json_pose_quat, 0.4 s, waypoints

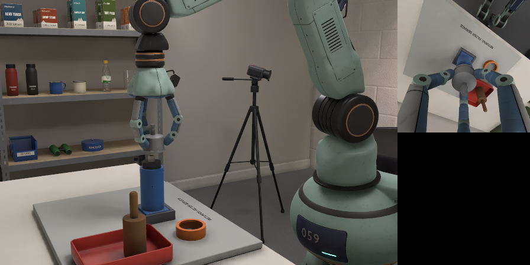R 429 -158 187, -1 0 -100, 14 99 0, 39, tips 0 -28 146, 25 15 146, -23 13 146. Base. Camera 891 564 367, -62 -76 -19, -78 63 0
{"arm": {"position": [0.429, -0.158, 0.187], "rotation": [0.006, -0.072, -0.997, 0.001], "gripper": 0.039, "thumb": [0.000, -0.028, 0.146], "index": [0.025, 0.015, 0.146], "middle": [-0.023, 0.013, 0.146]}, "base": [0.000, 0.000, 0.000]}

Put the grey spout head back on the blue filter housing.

{"arm": {"position": [0.435, -0.154, 0.170], "rotation": [0.003, -0.072, -0.997, 0.002], "gripper": 0.024, "thumb": [0.000, -0.010, 0.140], "index": [0.005, 0.003, 0.136], "middle": [-0.003, 0.001, 0.136]}}
